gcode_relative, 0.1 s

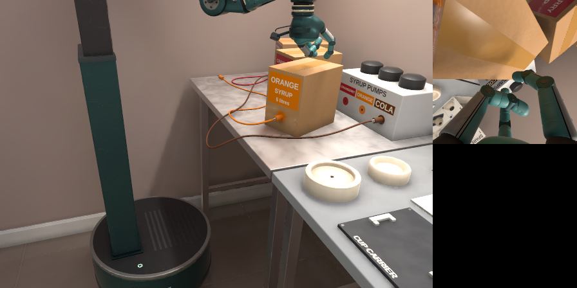R 510 -341 1056, 60 18 -78, 72 31 62, 35, tips 0 30 106, 21 12 152, -20 12 152. Base. Camera -136 -1219 1290, 30 84 -45, 94 -34 0

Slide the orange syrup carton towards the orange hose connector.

G91 G1 X19.0 Y15.7 Z-0.4 A0.3 B1.2 C-0.2 S35.0
